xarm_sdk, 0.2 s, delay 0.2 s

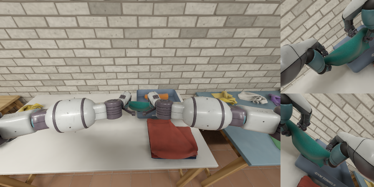R 711 -81 987, 43 1 -90, 90 14 42, 27, tips 22 34 153, 30 81 155, 6 82 155. L 711 93 987, 42 0 -91, -90 15 -42, 27, tips 22 -35 153, 30 -83 154, 6 -82 154. Base. Head 0 38. Camera 176 -1 1502, 79 0 -62, 0 -100 0
right.set_servo_cartesian([710.9, -81.2, 987.5, 154.9, 2.9, 97.2])
right.set_gripper_position(192)
right.move_thumb(21.6, 34.3, 153.5)
right.move_index(29.7, 81.0, 154.7)
right.move_middle(6.2, 82.1, 154.5)
left.set_servo_cartesian([711.0, 92.5, 986.8, -155.3, 3.4, -97.7])
left.set_gripper_position(193)
left.move_thumb(21.7, -35.2, 153.1)
left.move_index(30.4, -83.4, 154.3)
left.move_middle(5.5, -81.6, 154.2)
base.move(0.0, 0.0, 0.0)
head.move(-0.1, 38.0)

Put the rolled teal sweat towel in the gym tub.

right.set_servo_cartesian([710.9, -80.9, 987.6, 154.9, 3.0, 97.2])
right.set_gripper_position(176)
right.move_thumb(20.9, 35.2, 153.2)
right.move_index(29.7, 79.3, 153.9)
right.move_middle(6.2, 81.3, 154.3)
left.set_servo_cartesian([710.9, 92.9, 986.9, -155.3, 3.4, -97.7])
left.set_gripper_position(181)
left.move_thumb(21.6, -35.9, 152.9)
left.move_index(30.4, -83.0, 154.2)
left.move_middle(5.5, -81.1, 154.1)
base.move(3.3, -57.6, 0.0)
